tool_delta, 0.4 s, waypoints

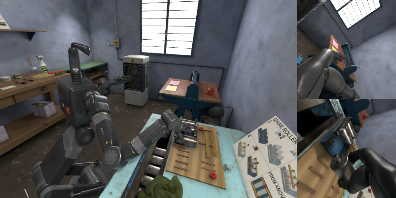R 222 529 613, 47 87 -17, 33 0 95, 38, tips 17 21 124, 25 72 125, 6 75 125, -10 43 56, -22 41 51. L -198 392 1326, 99 -10 -8, -8 -4 -100, 96, tips 15 12 123, 21 -106 124, 4 -106 125, -13 -107 122, -28 -104 102. Base. Camera 651, 1 42 91, 100 -3 0

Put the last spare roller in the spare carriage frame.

R505632512499499500485t501544481i496478493m499477492r500500500l500500500 L500499500 B500500500
